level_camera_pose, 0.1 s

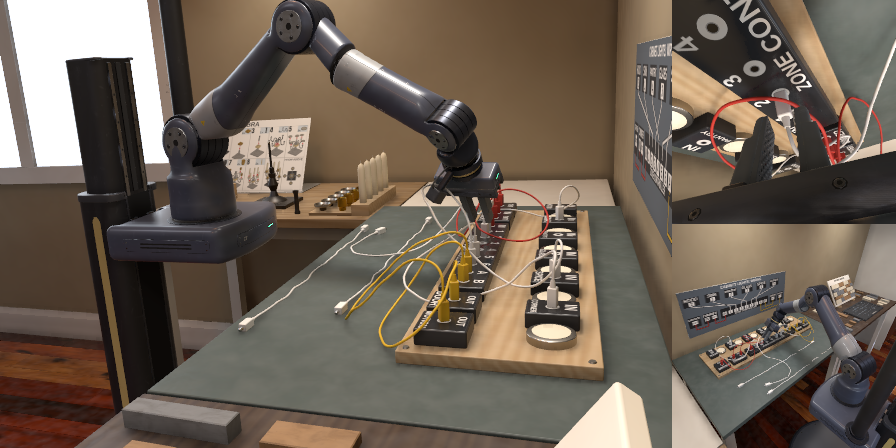R 257 276 1184, 32 82 48, -83 -1 56, 21. Base. Camera 1187, -2 22 97, 100 7 0
R564569546532582548417499556021 B500500500

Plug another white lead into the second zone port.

R563561544536585538428499569021
